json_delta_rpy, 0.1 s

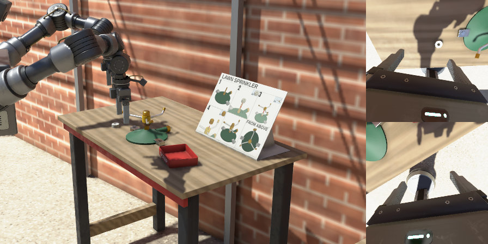R 520 -240 1030, 1 0 -100, 0 -100 0, 110. L 578 244 1030, 1 0 -100, 0 -100 0, 110. Base. Camera 120 -2051 1619, 32 89 -32, 94 -34 0

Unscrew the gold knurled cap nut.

{"base": {"forward": 23.2, "left": 0.1, "turn_left": 0.7}}
